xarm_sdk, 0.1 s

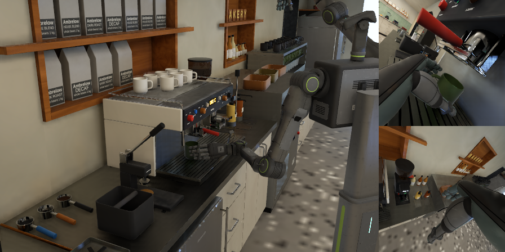R 700 9 882, 0 0 -100, 100 0 0, 114, tips 18 -13 147, 25 124 148, 5 125 149, -15 125 145, -33 123 122. L 477 650 122, 69 69 -24, 63 -73 -27, 113, tips 18 10 148, 25 -120 149, 4 -121 149, -15 -122 145, -33 -121 124. Camera -1355 1319 892, 90 -31 -31, -32 -95 0
right.set_servo_cartesian([700.1, 8.8, 882.3, -179.8, 0.2, 90.0])
right.set_gripper_position(850)
right.move_thumb(17.7, -12.7, 147.0)
right.move_index(25.1, 124.1, 148.4)
right.move_middle(4.7, 124.7, 149.1)
right.move_ring(-14.9, 125.1, 144.7)
right.move_little(-33.4, 123.0, 122.4)
left.set_servo_cartesian([477.3, 650.4, 122.5, -131.8, -68.5, -5.2])
left.set_gripper_position(842)
left.move_thumb(18.0, 10.3, 147.6)
left.move_index(25.2, -119.8, 149.4)
left.move_middle(4.5, -121.5, 149.0)
left.move_ring(-15.1, -122.1, 144.8)
left.move_little(-33.3, -120.7, 123.7)

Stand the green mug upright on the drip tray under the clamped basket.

right.set_servo_cartesian([699.3, 8.0, 882.8, -179.8, 0.1, 90.0])
right.move_thumb(17.7, -12.6, 147.0)
left.set_servo_cartesian([442.5, 618.2, 126.2, -131.6, -68.6, -5.5])
left.set_gripper_position(850)
left.move_thumb(18.0, 12.3, 147.0)
left.move_index(25.2, -123.2, 148.2)
left.move_middle(4.5, -123.6, 149.0)
left.move_ring(-15.1, -124.1, 144.8)
left.move_little(-33.2, -122.3, 122.8)
